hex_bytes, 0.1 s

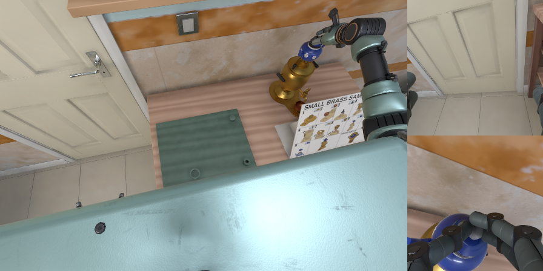R 469 501 665, 4 64 77, 85 -43 31, 1, tips 0 -11 145, 12 2 144, -12 13 147. L -409 763 52, -40 42 82, 91 30 29, 126, tips 0 75 145, 12 -74 147, -12 -74 147. Base. Camera 867, 0 91 41, 100 0 0

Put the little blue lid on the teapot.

800800800800800800FC48007DF80780080F80180082E80D800800800800800800000800800800800800800800800800800800800
